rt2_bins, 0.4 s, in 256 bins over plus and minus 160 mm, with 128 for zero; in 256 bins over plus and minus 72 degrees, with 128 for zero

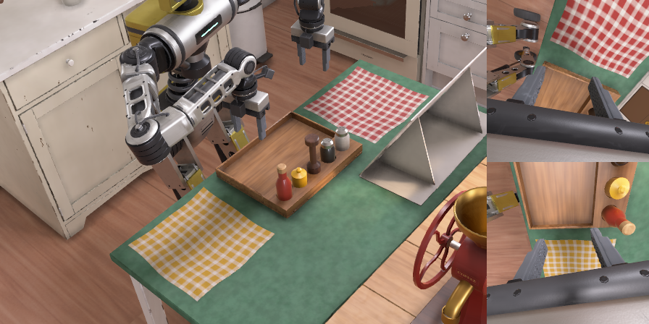R 333 -168 195, 0 0 -100, 100 1 0, 64. L 331 172 187, -1 0 -100, 100 1 -1, 64. Base. Camera 1192 -1244 1320, -48 57 -67, 83 55 -12

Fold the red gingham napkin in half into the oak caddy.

0 128 128 128 128 128 128 106 128 128 128 128 128 128 106 75 124 141
